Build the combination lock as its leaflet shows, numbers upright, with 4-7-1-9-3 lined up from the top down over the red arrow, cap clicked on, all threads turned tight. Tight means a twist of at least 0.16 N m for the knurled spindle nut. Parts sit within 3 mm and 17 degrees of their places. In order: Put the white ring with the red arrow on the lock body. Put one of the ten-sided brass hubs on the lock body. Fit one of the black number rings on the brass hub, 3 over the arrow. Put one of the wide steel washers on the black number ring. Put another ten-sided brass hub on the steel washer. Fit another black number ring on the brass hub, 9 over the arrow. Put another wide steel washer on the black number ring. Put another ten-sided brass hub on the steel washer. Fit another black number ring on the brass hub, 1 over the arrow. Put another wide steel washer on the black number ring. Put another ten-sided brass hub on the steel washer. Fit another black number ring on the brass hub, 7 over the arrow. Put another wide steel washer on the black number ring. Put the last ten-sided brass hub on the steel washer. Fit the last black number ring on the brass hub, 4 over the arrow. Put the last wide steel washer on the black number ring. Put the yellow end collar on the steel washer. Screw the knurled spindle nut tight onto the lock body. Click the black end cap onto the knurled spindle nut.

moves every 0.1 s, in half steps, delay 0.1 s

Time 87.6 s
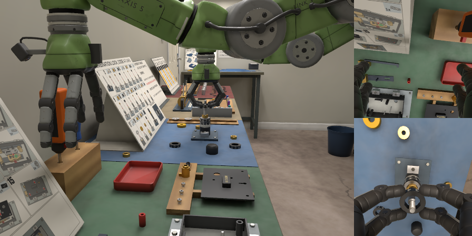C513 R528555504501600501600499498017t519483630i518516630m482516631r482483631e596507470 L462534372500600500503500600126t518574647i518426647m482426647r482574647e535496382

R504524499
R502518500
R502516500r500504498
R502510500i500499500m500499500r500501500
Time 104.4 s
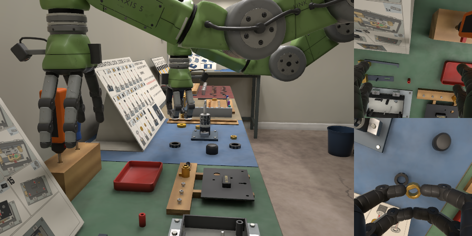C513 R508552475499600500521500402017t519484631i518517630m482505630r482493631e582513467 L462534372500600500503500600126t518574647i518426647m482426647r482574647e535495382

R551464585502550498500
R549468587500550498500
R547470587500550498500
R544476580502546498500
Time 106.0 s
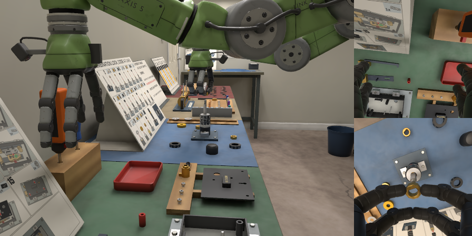C513 R524544505500600501458500409017t519484631i518517630m482505630r482493631e589509474 L462534372500600500503500600126t518574647i518426647m482426647r482574647e535496382

R504522501e510510496
R502522500
R502524500
R502524500
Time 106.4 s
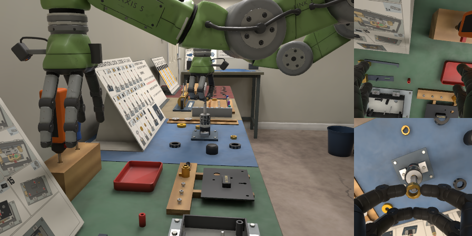C513 R524549506499600501457500410017t519484631i518517630m482505630r482493631e590512473 L462534372500600500503500600126t518574647i518426647m482426647r482574647e535496382

R502520500
R502522500e504506497
R504528499e508506497
R504530499
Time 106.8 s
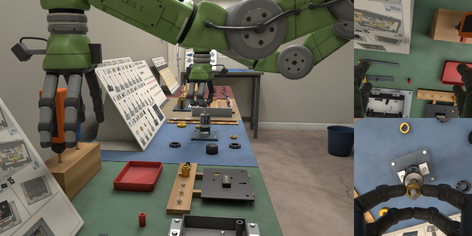C513 R524554506499600501457500410017t519485631i518517630m482505630r482493631e591514473 L462534372500600500503500600126t518574647i518426647m482426647r482574647e535496382

R502526500
R502518502t500502499i500497499m500498499r500503499
R502510502t500499500i500499500m500499500r500501500
R502502500i500501500m500501500r500499500
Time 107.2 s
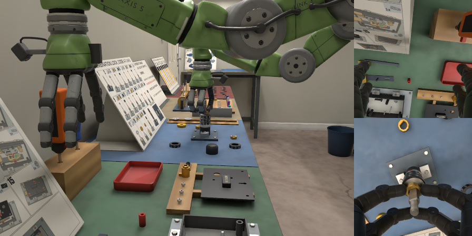C513 R524559506499600501457500410018t519484631i518518631m482506631r482493631e592516472 L462534372500600500503500600126t518574647i518426647m482426647r482574647e535496382

Rt500498500i500501500m500502500r500498500
Rt500498500i500502500r500497500
Rt500497500i500503500m500503500r500497500
Rt500494500i500507500m500511500r500489500
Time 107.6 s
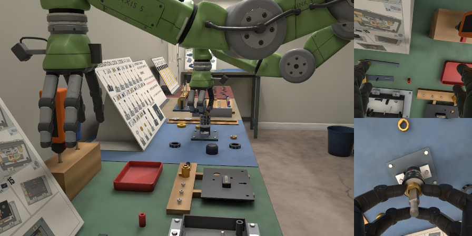C513 R524559506499600501457500410022t519482631i518520631m482508631r482490631e592516472 L462534372500600500503500600126t518574647i518426647m482426647r482574647e535496382

Rt500497500i500506500m500513500r500489500
Ri500503500
R504500497i500499500
Ri500496500
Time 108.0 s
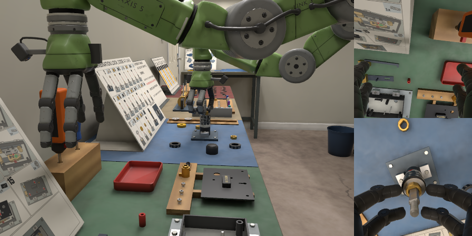C513 R524559506499600501457500410030t519478631i518525631m482520631r482480631e592516472 L462534372500600500503500600126t518574647i518426647m482426647r482574647e535496382

Rt500501500i500496500
hold
hold
R502482500t500498500i500502500m500502500r500497500
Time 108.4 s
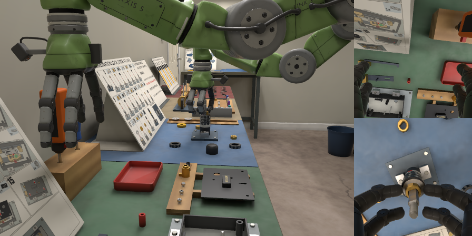C513 R524559505499600501457500410026t519479631i518521631m482521631r482480631e592516472 L462534372500600500503500600126t518574647i518426647m482426647r482574647e535496382

R502464500i500502500
R503442495
R510432488500498500500
R529452465500494498500r500500499
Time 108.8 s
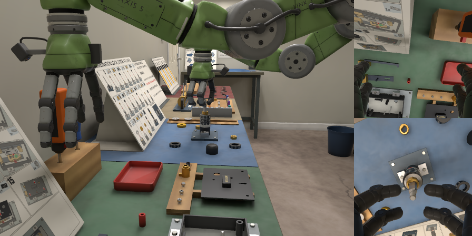C513 R525548504498600501458500409030t519477631i518523631m482523631r482477631e592511472 L462534372500600500503500600126t518574647i518426647m482426647r482574647e535496382

R547484441500490498500
R556510432500486498500
R556526432500484498500
R552540435498484498500
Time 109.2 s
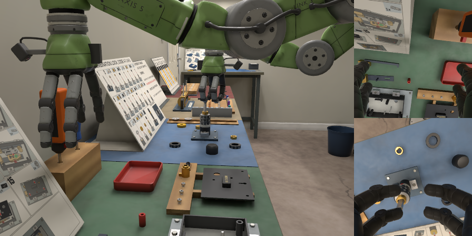C513 R536548491499600502466501406030t519477631i518523631m482523631r482477630e604512466 L462534372500600500503500600126t518574647i518426647m482426647r482574647e535496382

R548548437498486498500
R545556442498486498500
R542562446498484498500
R534564458500484500500
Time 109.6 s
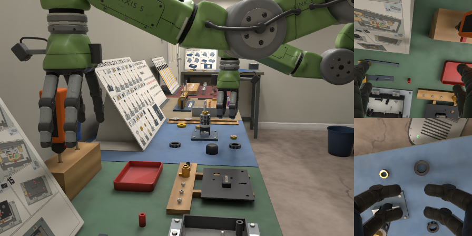C513 R545560479500600501477501403030t519477631i518523631m482523631r482477630e618518462 L462534372500600500503500600126t518574647i518426647m482426647r482574647e535496382

R525562469500486500500
R517548483498486500500
R509530492498488500500
R504516497
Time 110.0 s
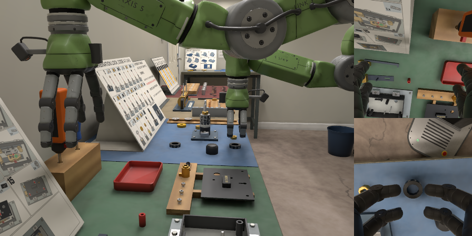C513 R549571474500600500487500401030t519477631i518523631m482523631r482477630e624521462 L462534372500600500503500600126t518574647i518426647m482426647r482574647e535496382

hold
hold
hold
R502512502500498500500
R501526504
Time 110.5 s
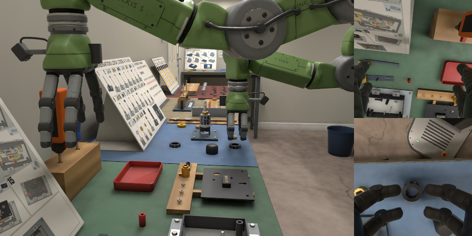C513 R549572474500600500488500401030t519477631i518523631m482523631r482477630e624521462 L462534372500600500503500600126t518574647i518426647m482426647r482574647e535496382

R500530502
R500526500
R502520500
R502512500t500503500i500497500m500496499r500503500
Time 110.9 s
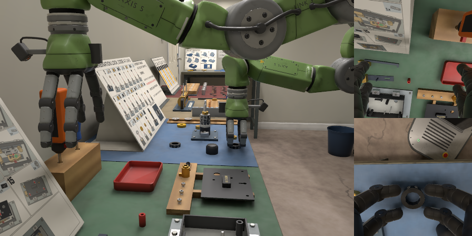C513 R549578474500600500489500401030t519477631i518523631m482523631r482477630e624522462 L462534372500600500503500600126t518574647i518426647m482426647r482574647e535496382

Rt500505500i500495500m500494499r500505500
R502500500i500495500
Rt500503500i500495500m500495500r500505500
Rt500502500i500495500m500495500r500505500
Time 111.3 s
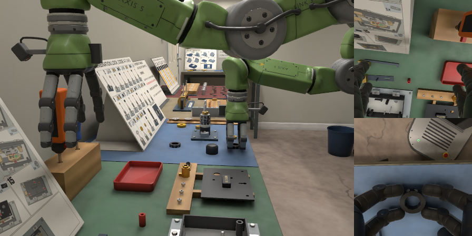C513 R549579474500600500489500401021t519482631i518519631m482518630r482481630e625522462 L462534372500600500503500600126t518574647i518426647m482426647r482574647e535496382

Rt500502500i500495500r500505500
Rt499500500i500499500m500501500r500499500
Rt500500499i500497498m500497498r500503498
Rt500501498i500495497m500496497r500505497
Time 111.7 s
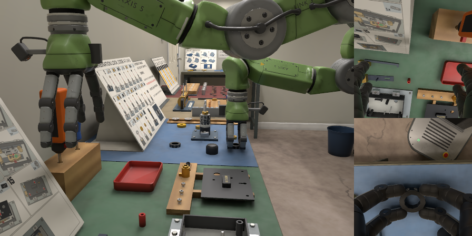C513 R549579474500600500489500401018t518482631i518516631m482516631r482483631e625522462 L462534372500600500503500600126t518574647i518426647m482426647r482574647e535496382

R498490500i500497498m500497498r500504498
R496474503500502500500t500501499
R495454509500512500500
R490436516500524500500
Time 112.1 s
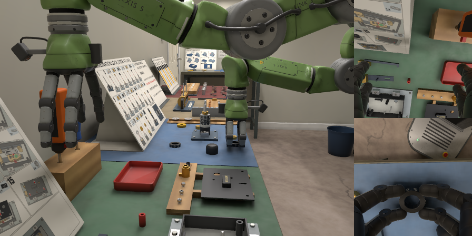C513 R548575475500600500487500401018t519482630i518516631m482515630r482483631e623522462 L462534372500600500503500600126t518574647i518426647m482426647r482574647e535496382

R484420525500534500500
R477412534500542500500m500497499
R471414545500548498500i500496498r500505498
R464422553500552498500
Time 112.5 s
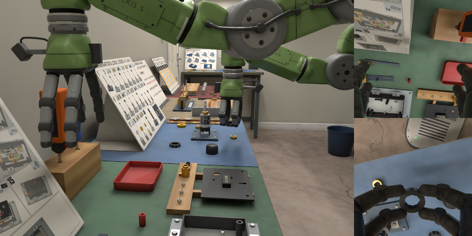C513 R544558481499600500461500408018t519482630i518516631m482515630r482483630e613517463 L462534372500600500503500600126t518574647i518426647m482426647r482574647e535496382

R458434562500554500500
R453446569500554500500
R455460568500550500500
R460476561502544500500
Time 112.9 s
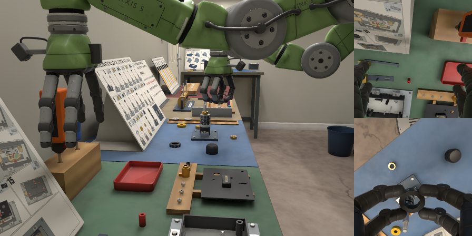C513 R534545495500600499428500431018t519482630i518516631m482515630r482483630e598509468 L462534372500600500503500600126t518574647i518426647m482426647r482574647e535496382

R469488546502536500500
R481494530502526502500
R494498513
R500498502500504502500
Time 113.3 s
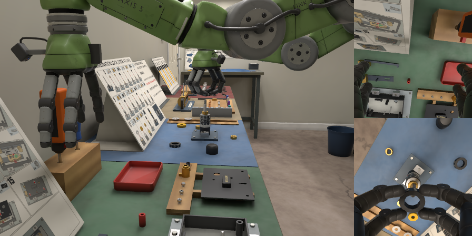C513 R527542504500600500413500450018t519482630i518516631m482515630r482483630e592508472 L462534373500600500503500600126t518574647i518426647m482426647r482574647e535496382

hold
hold
R502510500498500500500
R500522500494500501500
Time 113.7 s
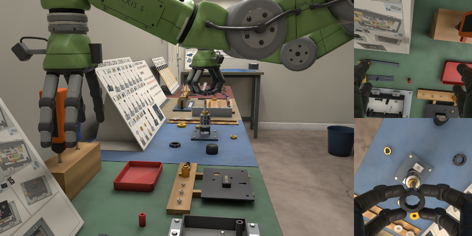C513 R527542503500600500413500451018t519482630i518516631m482515630r482483630e592508472 L462534372500600500503500600126t518574647i518426647m482426647r482574647e535496382

R502538502e502514500
R502548502e512512496
R504546499e508518497 Le500498500
R504538497
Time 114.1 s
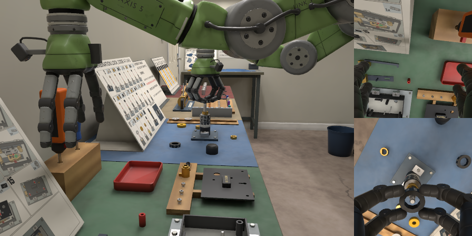C513 R527551504500600497413499451018t519482630i518516631m482515630r482483630e593512472 L462534373500600500503500600126t518574647i518426647m482426647r482574647e535495382

R502526500
R502518500
R502516500
R502514500t500501500i500497498m500498499r500504498
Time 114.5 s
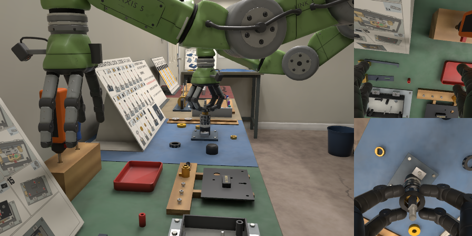C513 R527557503500600497413498451018t519482630i518516631m482515630r482483630e594515471 L462534372500600500503500600126t518574647i518426647m482426647r482574647e535495382

R502508500500500500500i500499500m500499500r500501500
R502504500t500499500i500501500m500501500r500499500
Rt500498500m500502500r500498500
Rt500497500i500502500m500502500r500498500
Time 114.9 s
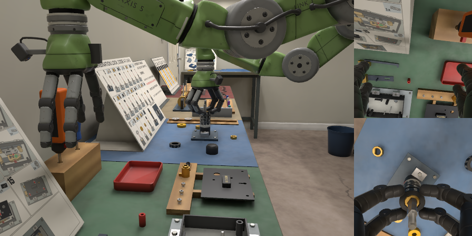C513 R527559503500600497413498451019t519482630i518517631m482516630r482483631e594515471 L462534372500600500503500600126t518574647i518426647m482426647r482574647e535495382

Rt500497500i500503500m500503500r500497500
Ri500503500m500503500r500497500
Ri500503500m500504500
hold
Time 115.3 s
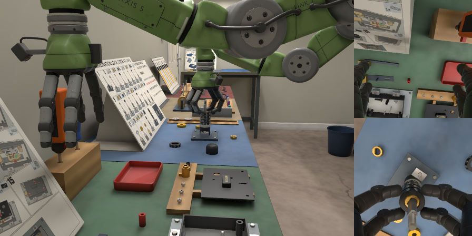C513 R527559503500600497413498451025t519478630i518520631m482519630r482480631e594516471 L462534372500600500503500600126t518574647i518426647m482426647r482574647e535495382

R504490499i500502500m500503500r500499500
R502474500
R501452504
R500434512
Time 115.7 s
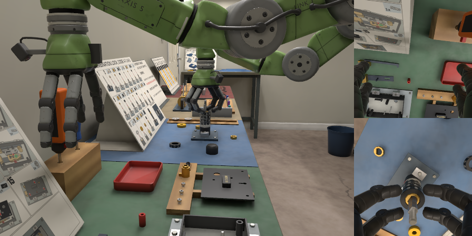C513 R527555504500600497413498451027t519478630i518522631m482522630r482478631e593513472 L462534372500600500503500600126t518574647i518426647m482426647r482574647e535495382

R494446536500494500500
R485484569500482500500e469456532 Le500502500
R481516592500470500500
R480534599502462502500
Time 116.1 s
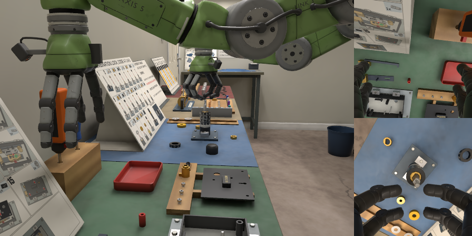C513 R525548514500600497418498443028t519478630i518522631m482522630r482478631e586504478 L462534372500600500503500600126t518574647i518426647m482426647r482574647e535495382

R482544596502454502500
R481544594503450504500
R483546592505446503500
R483548592505446503500
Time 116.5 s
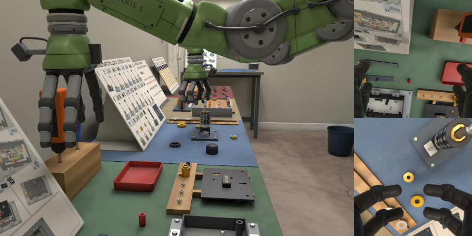C513 R520557535501600497442498418028t519478630i518522631m482522630r482478631e578504489 L462534373500600500503500600126t518574647i518426647m482426647r482574647e535496382

R482546586505448503500
R485540578505452503500
R488532561505458503500
R492520540505468503500
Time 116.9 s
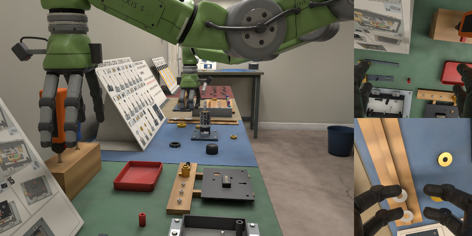C513 R516567553501600499476499403028t519478630i518522631m482522630r482478631e570501501 L462534373500600500503500600126t518574647i518426647m482426647r482574647e535496382

R495510521503480504500
R499504508502492502500
hold
hold
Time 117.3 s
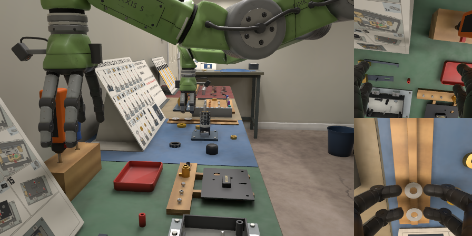C513 R515569557500600500488500401028t519478630i518522631m482522630r482478631e569500503 L462534373500600500503500600126t518574647i518426647m482426647r482574647e535495382

hold
R502512498
R501526496
R502530498
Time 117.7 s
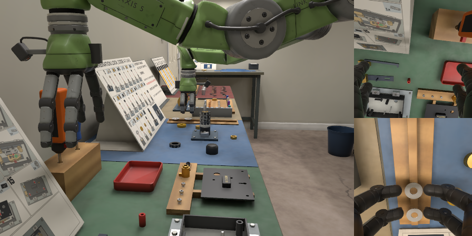C513 R515571557500600500488500401028t519478630i518522631m482522630r482478631e569501502 L462534373500600500503500600126t518574647i518426647m482426647r482574647e535495382

R502526498
R502520500
R502512500
hold
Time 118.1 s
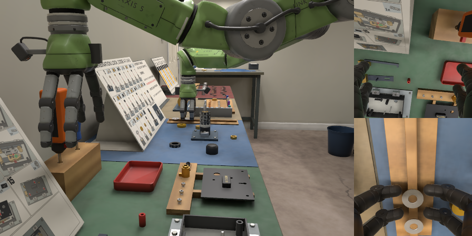C513 R515576557500600500488500401028t519478630i518522631m482522630r482478631e569502503 L462534373500600500503500600126t518574647i518426647m482426647r482574647e535495382

hold
Rt500504500i500497500m500497500r500503500
Rt500506500i500495500m500495500r500505500
Ri500495500r500505500
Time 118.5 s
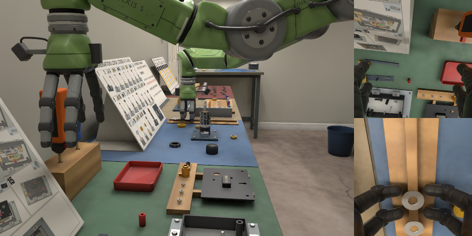C513 R515577557500600500488500401022t519481630i518520631m482520630r482480631e569502503 L462534373500600500503500600126t518574647i518426647m482426647r482574647e535495382

Ri500495500m500495500r500505500
Rt500502500i500495500m500495500r500505500
Ri500495500m500495500r500505500
Rt500503500i500495500m500495500r500505500
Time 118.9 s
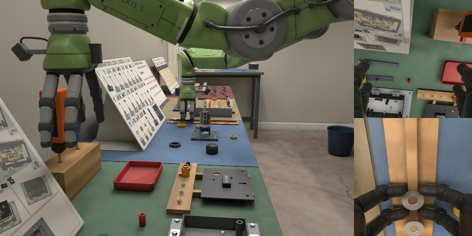C513 R515577557500600500488500401013t519485630i518514631m482514630r482486631e569502503 L462534373500600500503500600126t518574647i518426647m482426647r482574647e535495382

Rt500503500i500495500m500495500r500505500
Rt500504500i500499499m500498500r500500499
Rt500504500i500500499m500501500r500500499
R502502500t500499500i500498499m500499499r500502499
Rt500501499i500495498m500495498r500505499
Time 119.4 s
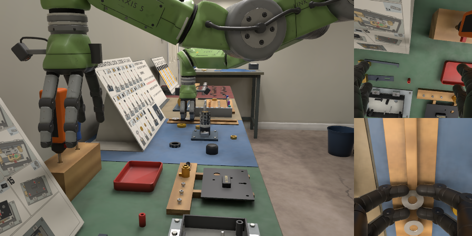C513 R515576557500600500488500401008t519488631i518513631m482513631r482488630e569502503 L462534372500600500503500600126t518574647i518426647m482426647r482574647e535495382

R502500498i500494497m500494497r500505498
R504490497
R503478493
R506458477t500502498i500495498m500496498r500506497
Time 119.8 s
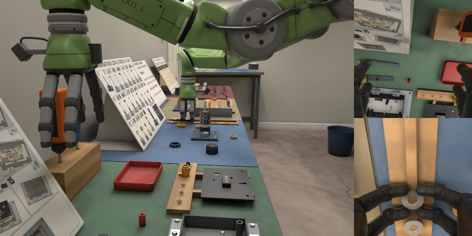C513 R515575557500600500488500401006t519488630i518510630m482510630r482488631e569502502 L462534373500600500503500600126t518574647i518426647m482426647r482574647e535495382

R511444458i500496499m500496499
R516436439
R518432428t500501500r500505498
R519434422t500502500
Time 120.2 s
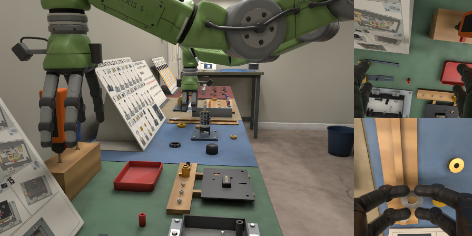C513 R517563547499600501488501401005t519488629i518509630m482509630r482489630e576503493 L462534372500600500503500600126t518574647i518426647m482426647r482574647e535495382

R519438418
R520444415
R520448412
R521456407
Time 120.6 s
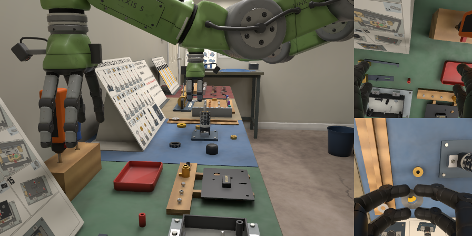C513 R522550529499600501488501401004t519489630i518509630m482509630r482489630e584503481 L462534372500600500503500600126t518574647i518426647m482426647r482574647e535495382

R523464407
R522474413
R520482424
R515492443
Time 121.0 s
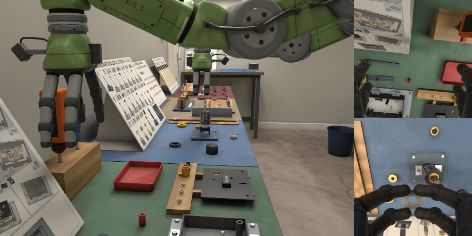C513 R526543510499600501488501401004t519489630i518509630m482509630r482489630e592502473 L462534372500600500503500600126t518574647i518426647m482426647r482574647e535495382

R508498464
R505500483
hold
hold
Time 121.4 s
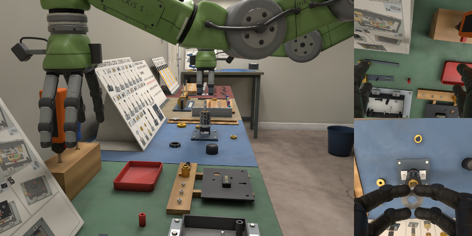C513 R528543503500600501488501401004t519489630i518509630m482509630r482489630e594502471 L462534372500600500503500600126t518574647i518426647m482426647r482574647e535495382

hold
R502510498
R502522498498498498500
R500526500
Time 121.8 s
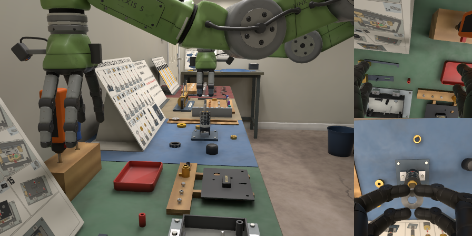C513 R528545503501600500489500401004t519489630i518509630m482509630r482489630e594503471 L462534372500600500503500600126t518574647i518426647m482426647r482574647e535496382

R500524502
R502522500
R504522499
R504524499
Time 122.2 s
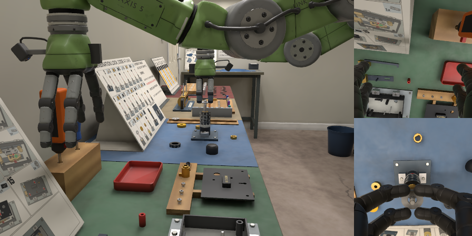C513 R527551503501600499489499401004t519489630i518509630m482509630r482489630e594506471 L462534372500600500503500600126t518574647i518426647m482426647r482574647e535496382

R502524500
R502522500
R502522500i500496498m500496498r500505498
R502514500t500499500i500499499m500500499r500502499
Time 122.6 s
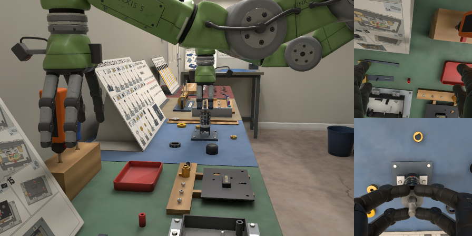C513 R528556503501600499489499401004t519489630i518509630m482509630r482489630e595508471 L462534372500600500503500600126t518574647i518426647m482426647r482574647e535496382

R502504500t500494501i500506500m500506500r500495500
Rt500491502i500511500m500511500r500491500
Rt500491501i500511501m500511501r500489501
R502500500t500495500
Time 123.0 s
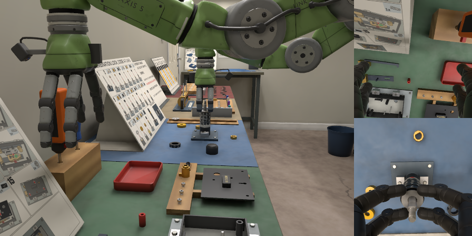C513 R528556503501600499489499401020t519481631i518517630m482517630r482483631e595509471 L462534372500600500503500600126t518574647i518426647m482426647r482574647e535495382

Rm500503500r500497500
Ri500501500
R502490500t500498500i500502500m500502500r500498500
R502474500r500498500
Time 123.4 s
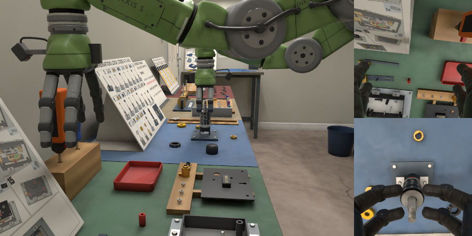C513 R527556503501600499489499401025t519479631i518521631m482521631r482479631e595508471 L462534372500600500503500600126t518574647i518426647m482426647r482574647e535496382

R512458496i500502500m500502500
R525444492
R546462484500498500500
R569504476500496500500
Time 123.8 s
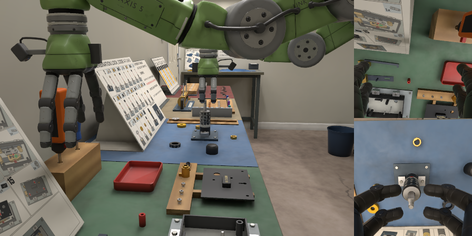C513 R532547502500600500490500401029t519478631i518522631m482522631r482478631e599504469 L462534372500600500503500600126t518574647i518426647m482426647r482574647e535495382

R573546476500492500500
R560574482500490500500
R541584489500488500500e543528477
R523582492500488500500e528522483
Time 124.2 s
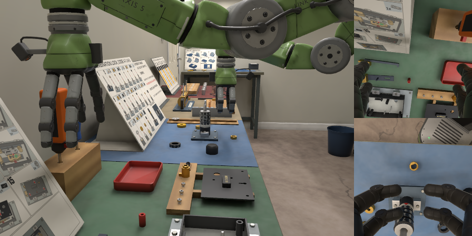C513 R545560498500600500497500400029t519478631i518522631m482522631r482478631e612510462 L463534372500600500503500600126t518574647i518426647m482426647r482574647e535496382

R513566494500490500500
R513544494500492500500
R510524496500494502500
hold
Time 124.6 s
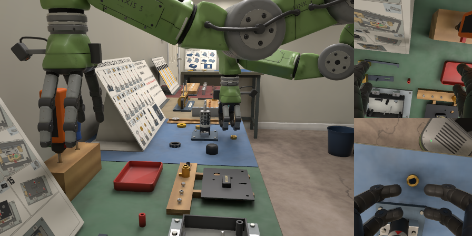C513 R547571497500600500503500400029t519478631i518523631m482522631r482478631e615513460 L462534372500600500503500600126t518574647i518426647m482426647r482574647e535496382

R504500499502498500500
hold
R502500500500500500500
R500506500500502500500
